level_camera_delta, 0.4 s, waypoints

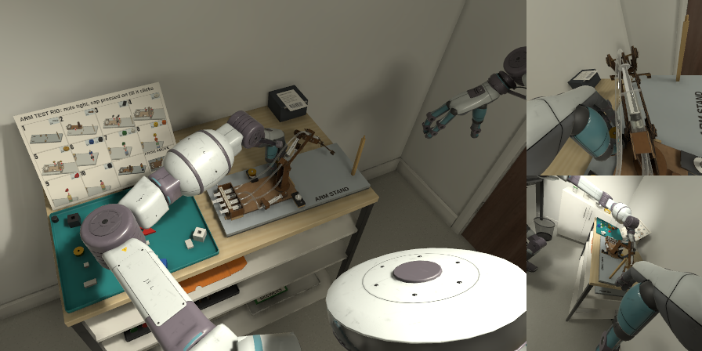R 605 793 903, -1 100 0, -100 -1 -1, 119, tips 21 -14 152, 30 130 154, 6 130 155. L 78 953 913, 18 98 -8, -37 -1 -93, 24, tips 23 -33 153, 33 -78 154, 9 -76 153. Base. Camera 1015, 3 75 67, 100 -4 0

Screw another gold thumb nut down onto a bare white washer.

R500500500500500500500t500500500i500500500m500500500 L501501500502499500481t501477493i500508498m500507497 B500500500
